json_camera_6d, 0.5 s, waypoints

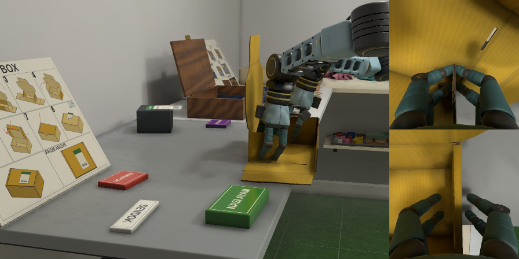R 267 7 1522, -29 91 28, 24 -21 95, 45, tips 19 -31 130, 19 30 131, -19 29 130, -19 -28 130. L 183 65 1341, -15 97 18, 17 20 -96, 0, tips 18 7 126, 19 -6 126, -19 -4 126, -19 8 127. Base. Camera 1139, -1 -98 -19
{"right": {"position": [0.267, 0.007, 1.522], "rotation": [-0.924, -0.347, 0.161, 0.245, -0.214, 0.946], "gripper": 0.045, "thumb": [0.019, -0.031, 0.130], "index": [0.019, 0.030, 0.131], "middle": [-0.019, 0.029, 0.130], "ring": [-0.019, -0.028, 0.130]}, "left": {"position": [0.183, 0.065, 1.341], "rotation": [0.974, 0.116, 0.193, 0.167, 0.203, -0.965], "gripper": 0.000, "thumb": [0.018, 0.007, 0.126], "index": [0.019, -0.006, 0.126], "middle": [-0.019, -0.004, 0.126], "ring": [-0.019, 0.008, 0.127]}, "base": [0.000, 0.000, 0.000]}

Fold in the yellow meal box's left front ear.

{"right": {"position": [0.284, 0.017, 1.514], "rotation": [-0.971, -0.046, 0.234, 0.238, -0.258, 0.936], "gripper": 0.112, "thumb": [0.019, -0.066, 0.132], "index": [0.019, 0.066, 0.131], "middle": [-0.019, 0.066, 0.132], "ring": [-0.019, -0.065, 0.131]}, "left": {"position": [0.184, 0.083, 1.343], "rotation": [0.975, 0.114, 0.190, 0.165, 0.199, -0.966], "gripper": 0.000, "thumb": [0.018, -0.005, 0.120], "index": [0.019, 0.015, 0.113], "middle": [-0.019, 0.016, 0.113], "ring": [-0.019, -0.012, 0.115]}, "base": [0.000, 0.000, 0.000]}
